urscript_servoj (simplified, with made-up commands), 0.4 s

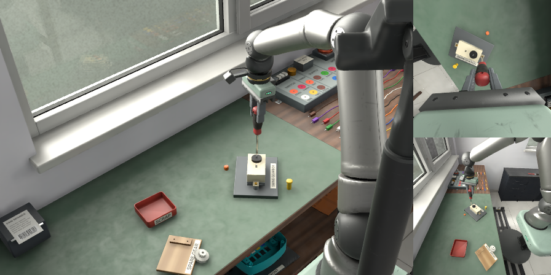R joints 45 29 31 96 -15 59 -83, 528 -198 195, 1 3 -100, 95 -30 0, 28. Torso joints 403. Base. Camera -283 645 1026, 62 -49 -61, -66 -75 -6
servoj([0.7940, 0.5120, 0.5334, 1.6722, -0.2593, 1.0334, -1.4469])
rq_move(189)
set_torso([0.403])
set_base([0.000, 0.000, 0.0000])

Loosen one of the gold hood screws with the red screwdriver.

servoj([0.9324, 0.5799, 0.7495, 1.6604, -0.4176, 1.0904, -2.2529])
rq_move(211)
